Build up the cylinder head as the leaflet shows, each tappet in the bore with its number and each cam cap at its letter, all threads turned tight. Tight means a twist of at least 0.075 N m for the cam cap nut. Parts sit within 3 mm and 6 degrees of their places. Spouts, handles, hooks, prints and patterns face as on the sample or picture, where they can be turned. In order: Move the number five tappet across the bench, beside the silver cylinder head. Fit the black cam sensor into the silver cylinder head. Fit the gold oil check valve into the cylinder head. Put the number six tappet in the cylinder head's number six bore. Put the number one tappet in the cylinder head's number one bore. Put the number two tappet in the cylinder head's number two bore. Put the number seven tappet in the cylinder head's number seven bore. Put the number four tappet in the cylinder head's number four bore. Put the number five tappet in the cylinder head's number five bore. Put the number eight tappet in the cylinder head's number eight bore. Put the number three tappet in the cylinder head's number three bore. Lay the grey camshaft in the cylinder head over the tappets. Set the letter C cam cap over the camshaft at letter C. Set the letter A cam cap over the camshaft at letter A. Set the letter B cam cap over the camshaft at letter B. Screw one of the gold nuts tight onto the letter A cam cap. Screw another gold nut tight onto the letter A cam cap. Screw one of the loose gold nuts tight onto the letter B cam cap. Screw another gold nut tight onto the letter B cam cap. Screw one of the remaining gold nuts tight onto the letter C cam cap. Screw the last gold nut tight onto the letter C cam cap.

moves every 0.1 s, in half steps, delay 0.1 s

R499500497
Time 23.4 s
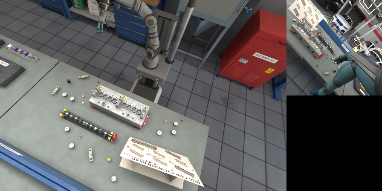C560 R448652460500600500461500408081t513490603i518589604m503590605e526637475

Rm500499500
Ri498500500m500484499
Ri496500500m500463488
Ri496500500m501452468
Ri497500500m502463463
Rm501483472
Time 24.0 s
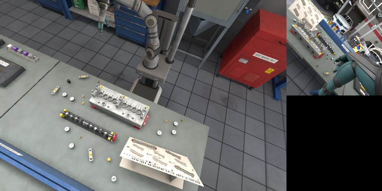C560 R448652460500600500461500408063t513490603i514589604m504541578e526637475

hold
Rm500498494
Rm500500496
R498494499
R498480499e499482502
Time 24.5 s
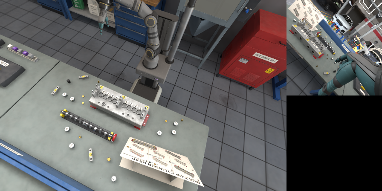C560 R448652460500600500461500408061t513489603i513589604m505537563e526637475

R498462499e500464500
R501448498e501448498
R501450498e503446499
R499460497e503456499
R498478499e501472498
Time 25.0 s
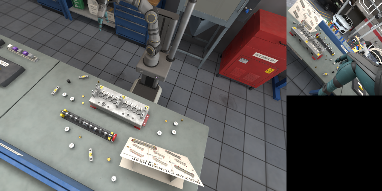C560 R448643460500600500462500408061t513489603i513589604m505537563e526628475

Re500490500
hold
hold
hold
hold
B500502500
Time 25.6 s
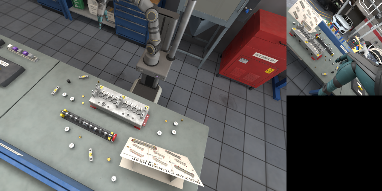C560 R448642460500600500462500408061t513489603i513589604m505537563e526627475

B502507500
B504514500
B506521499
B507529499
B509536499
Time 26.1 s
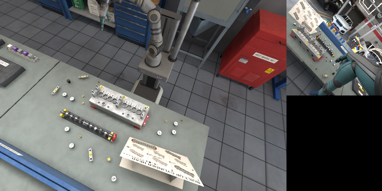C560 R454642455500600500461500408061t513489603i513589604m505537563e533627470

B510542499
B512547498
B514553498
B515558498
B516563498
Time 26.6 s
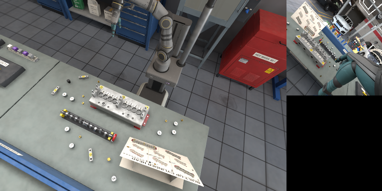C560 R472642442500600500461500408061t513489603i513589604m505537563e548627459

B517566498
B518569498
B518571498
B518573498
B519574497
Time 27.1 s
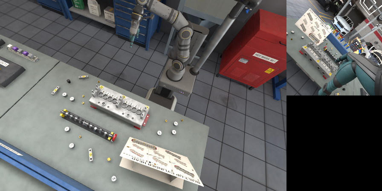C560 R504642418500600500460500408061t513489603i513589604m505537563e583627433

B519574497
B519574497
B518573498
B518570498
B517567498
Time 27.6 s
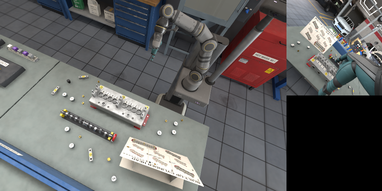C560 R535642395500600500459500409061t513489603i513589604m505537563e613627409

B517564498
B516560498
B514555498
B512550498
B511545499
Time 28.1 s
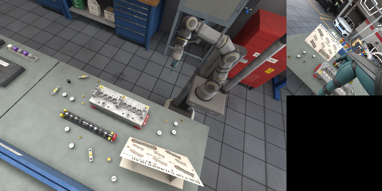C560 R557642378500600500459500409061t513489603i513589604m505537563e633627393

B510538499
B508531499
B506524499
B504518500
B503511500
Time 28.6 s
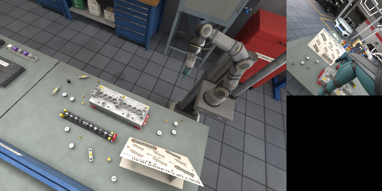C560 R572642367500600500458500409061t513489603i513589604m505537563e650627380

hold
hold
hold
hold
hold
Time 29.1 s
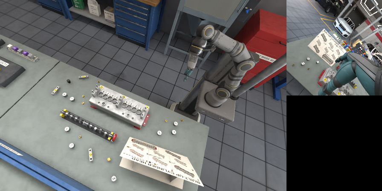C560 R572642367500600500458500409061t513489603i513589604m505537563e651627380

hold
hold
B500501499
B500503495
B500506489
B500510481
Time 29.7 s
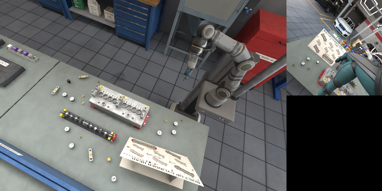C560 R573642367500600500457500410061t513489603i513589604m505537563e652627379

B500515474
B501519467
B501522460
B502525453
B502529447
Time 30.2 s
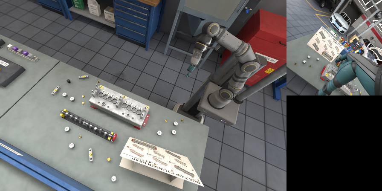C560 R580642375500600500446500416061t513489603i513589604m505537563e659627377

B502532442
B502535437
B502538432
B503540427
B503542423
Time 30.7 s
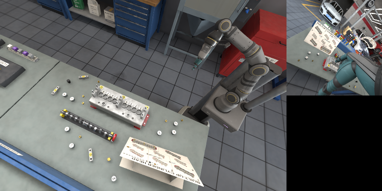C560 R595642387500600500428500430061t513489603i513589604m505537563e673627370

B504544419
B504546416
B504547414
B504548413
B504549411
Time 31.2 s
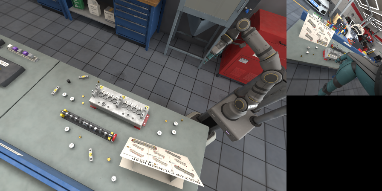C560 R619642396500600500411500455061t513489603i513589604m505537563e688627357

B504550410
B504549411
B505549412
B505548412
B504547414
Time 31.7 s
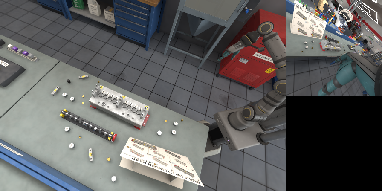C560 R645642398500600500401500485061t513489603i513589604m505537563e698627339

B504546416
B504544419
B503542423
B503540427
B503538431
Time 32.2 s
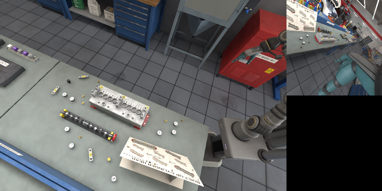C560 R668642393500600500401500514061t513489603i513589604m505537563e703627321

B502535436
B502532442
B502529448
B501526453
B501522460
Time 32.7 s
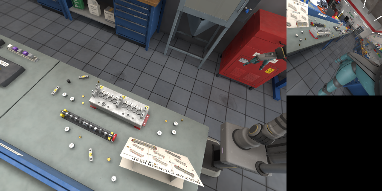C560 R682642385500600500406500534061t513489603i513589604m505537563e702627308

B501519466
B501515474
B500511480
B500506488
hold
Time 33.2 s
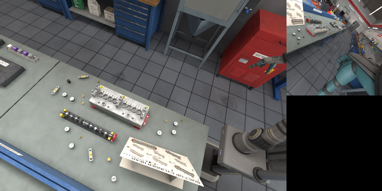C560 R689642380500600500409500542061t513489603i513589604m505537563e701627302

hold
hold
hold
hold
B500502500
B500508500
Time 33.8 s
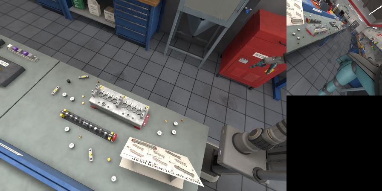C560 R689642381500600500409500542061t513489603i513589604m505537563e701627302

B501518500
B501529500
B502538500
B502546499
B503553499
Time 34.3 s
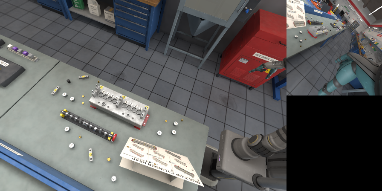C560 R682642367500600500409500542061t513489603i513589604m505537563e694627288

B503560500
B503565500
B503569500
B503572499
B503573499
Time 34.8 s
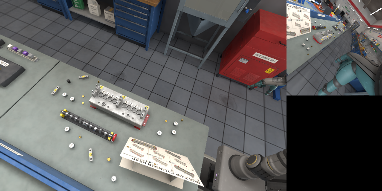C560 R666642337500600500409500542061t513489603i513589604m505537563e679627258

B503573499
B503571500
B503568500
B503563500
B503558500
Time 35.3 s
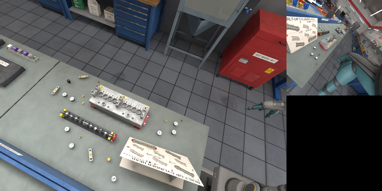C560 R650642305500600500409500542061t513489603i513589604m505537563e663627227

B502552500
B502544499
B501535499
B501525500
B501516500
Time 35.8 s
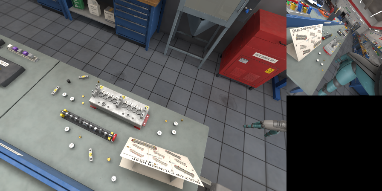C560 R641642287500600500409500542061t513489603i513589604m505537563e654627210

hold
hold
hold
hold
hold
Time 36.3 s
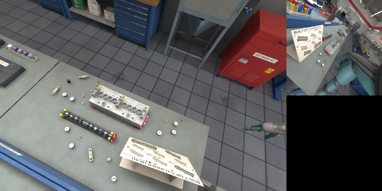C560 R640642285500600500409500542061t513489603i513589604m505537563e652627206

R486484498497500501500t500503501i500497501
R472470493493500501500t500509501i500492501
R436474485487502500500t500511501i500489501
R403494475479502501500t500512500i500488500
R380514469476504504500t500511500i500488500
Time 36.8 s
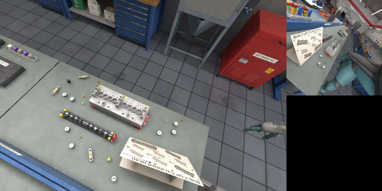C560 R631638282499600493410502543044t513500605i513577605m505537563e651627208

R372526465474504503500t500512500i500489500
R373532463474504503500t500507500i500493500m500500499
R372536465474506503500t501519498i501482498m501500497
R372538465475506506500t500503500i500498500m501500500
R372538465477506507500t501511498i501488498m500500499
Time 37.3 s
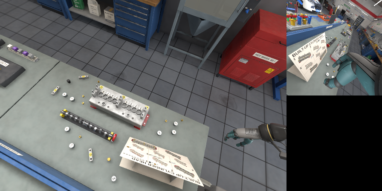C560 R606644275497597476411508545020t513516604i514560605m505537561e647626206

R373538463478506505500t499494501i499507501m500500501
R375538464478506505500
R376538462480506504500
R376536462482506505500t500497500
R374536462484508506500
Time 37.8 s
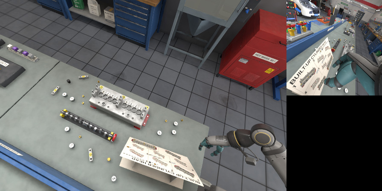C560 R576653265492591459413514547026t512513605i513566606m505537562e643627210

R374536462486508506500
R374538462488508506500e479514539
R375538460491508505500e474518541
R377536461494508504500
R378536459496508505500
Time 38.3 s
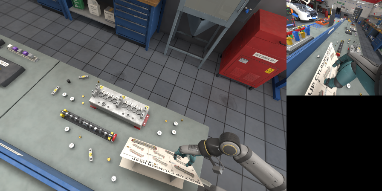C560 R552661257488587452415516550027t513512605i513566606m505537562e640630216

R376536458500510504500
R376538458502510505500
R378542459505510504500
R380548460507512503500
R386560461512512503500
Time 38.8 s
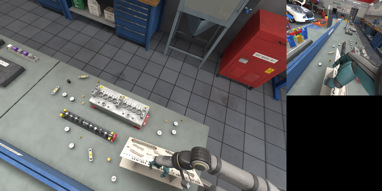C560 R522670247482586453419514557027t513512605i513566606m505537562e624637223

R393572464514514502500
R402586468515514501500
R411596473515514501500
R420606477515516501500
R427610480515518501500
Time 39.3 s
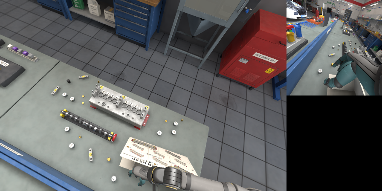C560 R501689239478590464425508565027t513512605i513566606m505537562e609644220

R429614486514522502500
R431616491512526503500
R436618500508532506500
R441620507503536508500
R450620516498538513500
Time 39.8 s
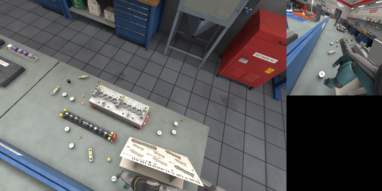C560 R487712237471592474437502578027t513512605i513566606m505537562e597653215

R456614521494536517500
R469592523494530517500
R481568522493524514500
R491538514
hold
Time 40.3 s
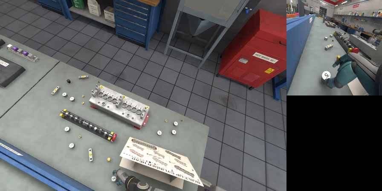C560 R479733240455587478457500590027t513512605i513566606m505537562e586670209

R500504504
hold
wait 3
R501498503
R503496504
hold
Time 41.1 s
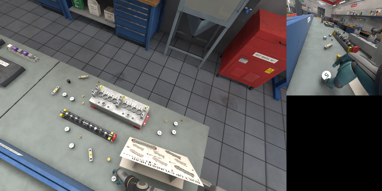C560 R479734241455587479457500590027t513512605i513566606m505537562e586671209

hold
hold
R497514496
R495530493
R489540490
R488536492
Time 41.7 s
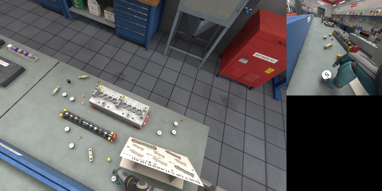C560 R478737240455587479457500590027t513512605i513566606m505537562e584674208

R491522496
hold
hold
hold
R500500500500502500500t500504500i500497500
Rt500506500i500495500
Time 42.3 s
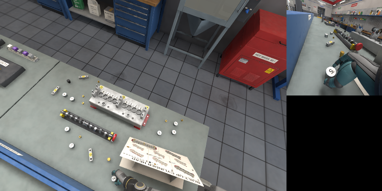C560 R477740239455587479457500590027t513512605i513566606m505537562e584677208

Ri500494500
Rt500505500i500494500
Rt500504500i500494500
Rt500504500i500494500
Rt500501499i500497499
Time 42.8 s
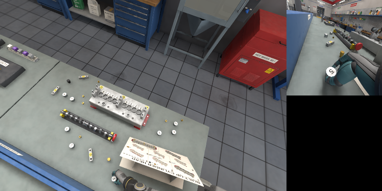C560 R476741239455587479458500591017t513519605i513559606m505537562e583678208

Rt500505498i501494498m500500499
Rt500510497i501491497m500500497
R502494501t501512498i501490498
R502474501m500500497
R503448504i501490498m500500497
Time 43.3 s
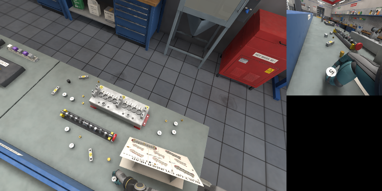C560 R476740239455587479458500591015t513520604i513558605m505537559e584677208

R507414508499502502500t501510498
R515390514499504502500m500500497e524432509
R519372516499506502500e531426510
R523368518499508502500
R522368519499508502500m500500498
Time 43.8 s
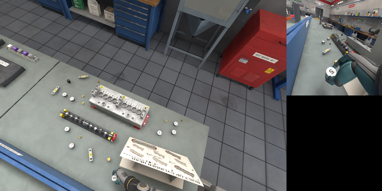C560 R479717242453586480461500592015t513520604i512558605m506537555e588663209

R524368520499508502500
R524368520497508501500
R525368521497508501500m500501498
R528370525499510502500
R534374532499512502500
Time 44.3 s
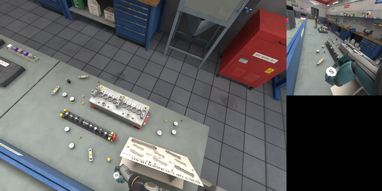C560 R483692246451585482466501594015t513520604i512558605m506538553e593656210

R544382541498516504500
R555392551497522505500
R570412567499528506500
R580436578499532506500
R584472587500536504500
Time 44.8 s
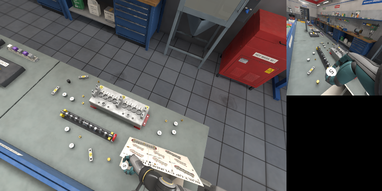C560 R496667258445583490483501599015t513520604i512558605m506538552e600647211

R586502593500538504500
R580536592501538503500
R573558588504536502500
R565574587504534502500
R559582584503532499500
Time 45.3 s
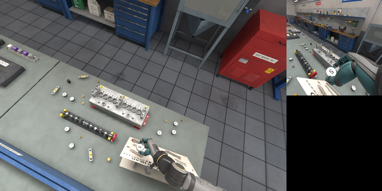C560 R513674278443582507511499599015t513520604i512558605m506538552e608640211

R557584585504530497500
R554584586502528496500e489520523
R551584587503524495500
R552582590503522495500
R551582591503518495500
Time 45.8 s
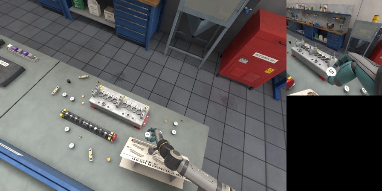C560 R525693297447583519530497595015t513520604i512558605m506538552e605644216

R552582590500516496500
R554582590498512495500
R555582589497508496500
R557580590497504496500
R557582590t499510498i502489497
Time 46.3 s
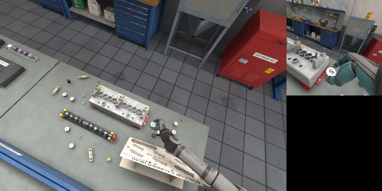C560 R535709315452585523538497592015t513520604i512558605m506538552e603652223

R558582588496498498500
R558584583496496498500
R557584581496496498500
R554584573496496498500
R545572559496496498500
